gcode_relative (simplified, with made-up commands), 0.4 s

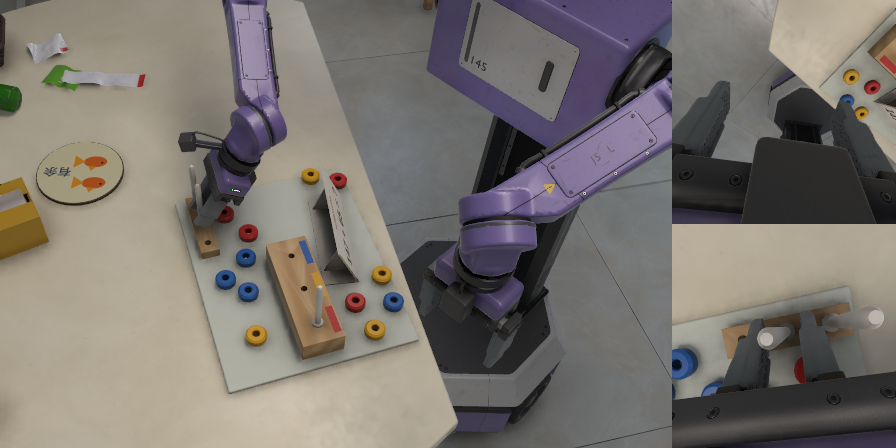R 563 -280 56, 44 -24 -87, -48 -88 0, 30. L 549 240 265, 0 0 -100, 0 -100 0, 94. Base. Camera 1068 460 1098, -49 -41 -77, -70 71 6

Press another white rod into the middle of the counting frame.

T1 G91 G1 X2.5 Y-1.4 Z-4.4
